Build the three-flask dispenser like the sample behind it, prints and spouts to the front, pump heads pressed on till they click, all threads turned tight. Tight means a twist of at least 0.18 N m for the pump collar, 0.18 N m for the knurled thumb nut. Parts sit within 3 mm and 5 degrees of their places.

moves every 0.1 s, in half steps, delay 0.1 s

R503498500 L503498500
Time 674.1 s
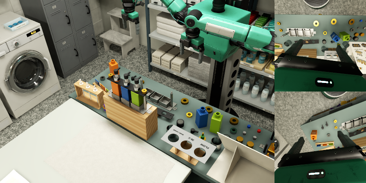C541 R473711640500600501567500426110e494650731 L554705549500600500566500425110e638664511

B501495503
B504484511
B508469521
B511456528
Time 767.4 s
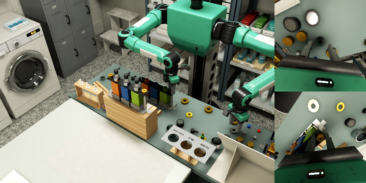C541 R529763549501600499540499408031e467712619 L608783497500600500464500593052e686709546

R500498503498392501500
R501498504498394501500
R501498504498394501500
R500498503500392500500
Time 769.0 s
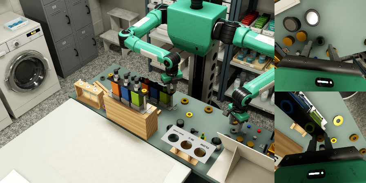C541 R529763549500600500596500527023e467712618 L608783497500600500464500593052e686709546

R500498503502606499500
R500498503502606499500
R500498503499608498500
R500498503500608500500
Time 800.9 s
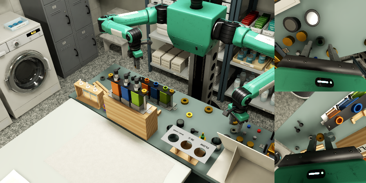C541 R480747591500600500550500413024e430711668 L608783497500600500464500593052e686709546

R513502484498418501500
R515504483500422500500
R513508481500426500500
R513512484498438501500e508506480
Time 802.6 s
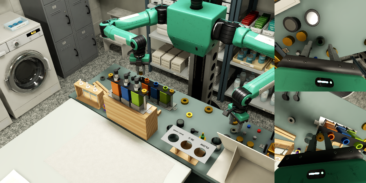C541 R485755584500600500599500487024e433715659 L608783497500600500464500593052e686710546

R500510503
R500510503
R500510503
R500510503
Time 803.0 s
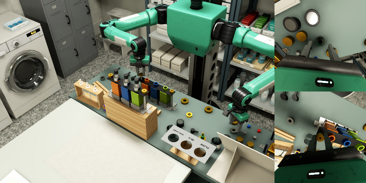C541 R485757584500600500599500487024e433716659 L608783497500600500464500593052e686710546

R500510503
R500510503
R500508503
R500508503
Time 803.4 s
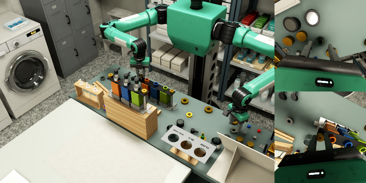C541 R485760583500600500599500487024e433717659 L608783497500600500464500593052e686710546

R500508503
R501506504
R500504503
R500500503
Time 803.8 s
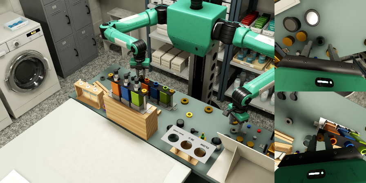C541 R485762584500600500599500487023e433719660 L608783497500600500464500593052e686710546

hold
hold
R498498501500544500500
R498498501499586498504
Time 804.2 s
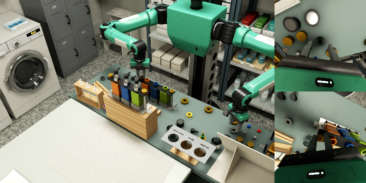C541 R485762584500600501599500484023e433719660 L608783497500600500464500593052e686710546

R498498501499606498500
R498498501500606500500
R498498501500610500500
R497498502499610498500
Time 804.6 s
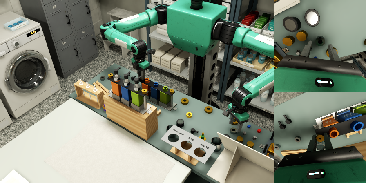C541 R486762584500600500561500421023e433719659 L608783497500600500464500593052e686710546

R497498502499608498500
R497498502499606498500
R498498504500608500500
R498498504500608500500
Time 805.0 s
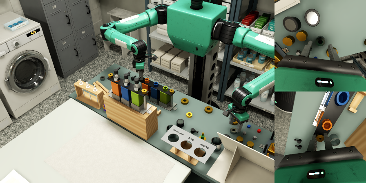C541 R486762583500600500477500403023e433721659 L608783497500600500464500593052e686710546

R498498504500608500500e500498500
R498498504502608499500
R498498504502608499500
R498498504500608500500
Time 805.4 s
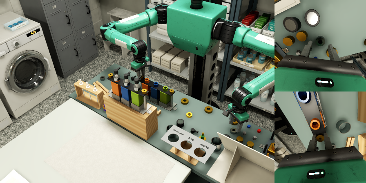C541 R486762583500600500420500440023e433720660 L608783497499600500464500593052e686709546

R499498506500606500500
R499498506502608499500
R499498506500606497500
R499498506500606497500
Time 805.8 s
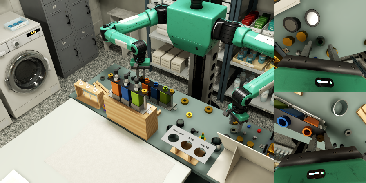C541 R485762583500600500401500514023e434721659 L608783496500600500464500593052e686709546

R499498506502606499500
R499498506502608499500
R501498504500606497500
R501498504500606497500e502500496
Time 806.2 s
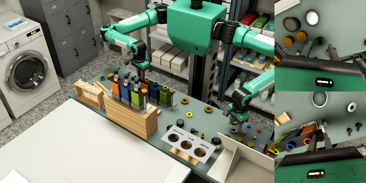C541 R485762583499600500440500580023e434723659 L608783497500600500464500593052e686709546

R501498504500606497500
R501498504502606499500
R501498504502608499500
R501498504499600498500
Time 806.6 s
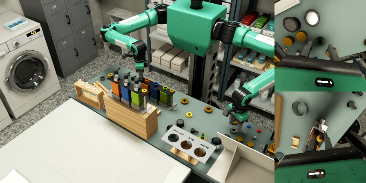C541 R485762584499600500523500597023e434723659 L608783497500600500464500593052e686709546

R501498504499562498500
R501498504502524499500
hold
hold
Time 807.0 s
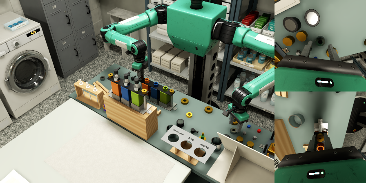C541 R485762584499600500549500587023e434724659 L608783497500600500464500593052e686709546

R500498503500498500510
R500498503500498500508
hold
hold
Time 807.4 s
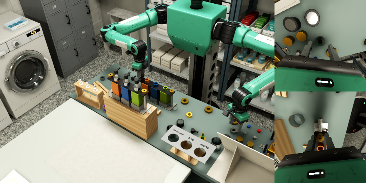C541 R485762584499600500549500587031e434724659 L608783497500600500464500593052e686709546

R500498503499494498500
R500498503500458500500
R501498504500418500500
R501498502498396501500
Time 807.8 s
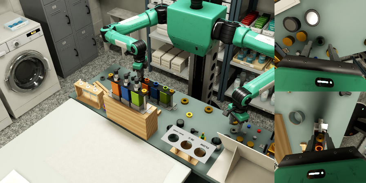C541 R485762584500600500521500598031e434723659 L608783497500600500464500593052e686709546

R500498503498392501500
R500498503500392500500
R500500503500394500500
R500500503498394501500
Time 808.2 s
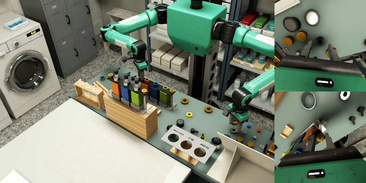C541 R485762584500600500453500588031e434723659 L608783497500600500464500593052e686709546

R500498503498394501500
R501498504498394501500
R500498503500394500500
R500498503500394500500e498492501
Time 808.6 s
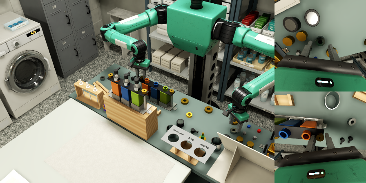C541 R485762584500600500405500530031e434722660 L608783497500600500464500593052e686709546

R501498502498394501500
R500498503498392501500
R500498503500392500500
R500498503500394500500
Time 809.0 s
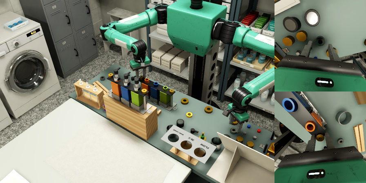C541 R485762584500600500417500445031e433721660 L608783497500600500464500593052e686709546

R500498503498394501500
R500500503498392501500
R500500503500394500500
R500498503500394500500
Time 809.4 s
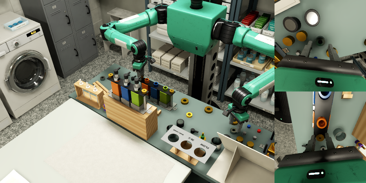C541 R485762584500600500480500402031e433720660 L608783497500600500464500593052e686709546

R500498503500394500500
R501498504500394500500
R501498504498392501500
R500498503498392501500
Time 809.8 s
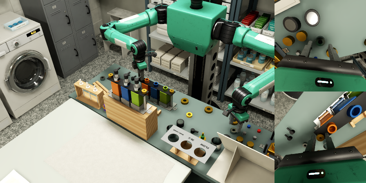C541 R485762584500600500546500411031e433720660 L608783497500600500464500593052e686709546

R500500503500394500500
R501500502500394500500e500492497
R501498502498394501500
R500496503498394501500
